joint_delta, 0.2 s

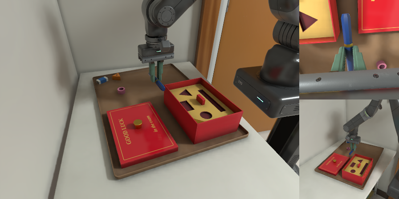R joints -3 41 90 0 49 -97, 548 -37 114, 0 0 -100, 98 18 0, 15. Torso joints 434. Base. Camera 670 538 433, -14 -81 -58, -98 18 -2

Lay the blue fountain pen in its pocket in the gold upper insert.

R463457582502463535493
